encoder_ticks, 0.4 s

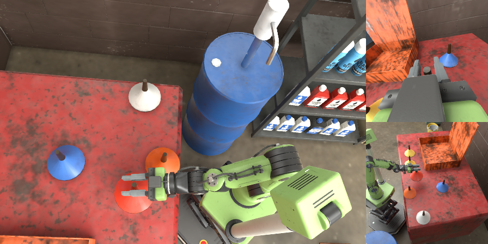R joints -60 3 -2 130 10 -31 7, 315 383 249, 64 74 -20, 75 -66 0, 36. Torso joints 178. Camera 144 463 1227, 20 -34 -92, -68 -72 12
1368,2084,2026,3523,2165,1699,2129,36,178

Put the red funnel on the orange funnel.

1413,1918,1993,3513,2163,1872,2090,27,178
